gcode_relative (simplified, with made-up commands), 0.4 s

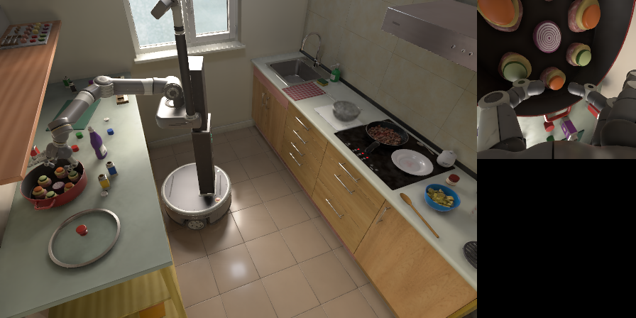R 616 516 80, 41 4 -91, 91 9 41, 40, tips 0 -33 158, 30 124 157, 0 31 160, -30 121 161. Base. Camera -294 1589 1122, -3 -73 -68, -100 4 0

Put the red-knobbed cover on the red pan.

G91 G1 X-43.5 Y44.2 Z35.0 A12.9 B5.2 C-3.2 S40.3
